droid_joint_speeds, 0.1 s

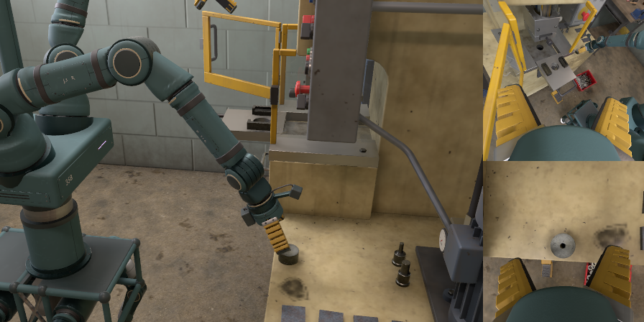R joints -13 68 -31 75 46 17 130, 737 -179 791, 45 8 -89, 18 -98 0, 87. L joints 34 3 0 93 34 73 97, 479 397 1212, 47 -59 -66, -64 -74 20, 87. Torso joints 85. Camera 784 -1152 1485, -13 88 -45, 99 15 0

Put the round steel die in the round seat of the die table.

[-0.02, 0.02, -0.05, -0.02, -0.01, 0.03, 0.04, 0.25, 0.00, 0.01, 0.00, -0.01, 0.00, 0.01, -0.01, 0.00, 0.000]
